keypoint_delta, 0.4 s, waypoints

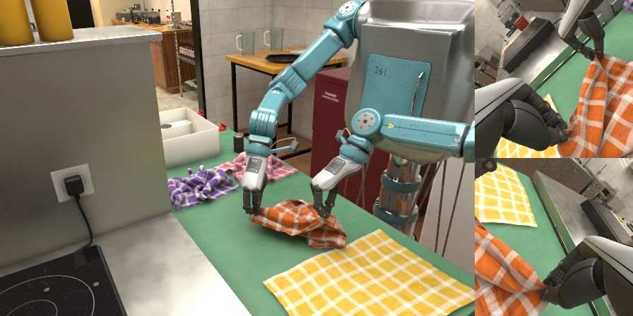R 30 530 786, 0 100 0, -39 0 -92, 0, tips 14 37 125, 19 51 126, 5 49 125. L 190 496 724, 0 100 0, 86 0 52, 0, tips 14 -38 125, 22 -49 125, 5 -49 125. Base. Camera 601, -1 44 90, 100 3 0

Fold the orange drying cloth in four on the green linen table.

R495476521498500492494499494t504525490i500483493m500494497 L487482500494501495493500496t502482493i498511495m500506497 B500500500
